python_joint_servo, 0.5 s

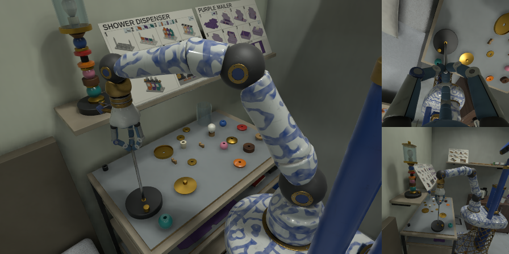R joints -28 24 2 76 -1 79 125, 494 243 286, 0 0 -100, -10 -100 0, 3, tips 0 -9 145, 10 4 145, -7 6 144. Torso joints 550. Base. Camera -98 485 734, 65 -54 -54, -66 -75 -5
arm.servo_j([-0.488, 0.424, 0.032, 1.335, -0.012, 1.383, 2.189])
arm.gripper.move(0.003)
arm.move_thumb(0.000, -0.009, 0.145)
arm.move_index(0.010, 0.004, 0.145)
arm.move_middle(-0.007, 0.006, 0.144)
torso.move(0.550)
base.move(0.000, 0.000, 0.000)

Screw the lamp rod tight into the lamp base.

arm.servo_j([-0.503, 0.424, 0.010, 1.332, -0.003, 1.385, 2.300])
arm.move_thumb(0.001, 0.002, 0.140)
arm.move_index(-0.009, -0.003, 0.134)
arm.move_middle(0.005, -0.009, 0.134)
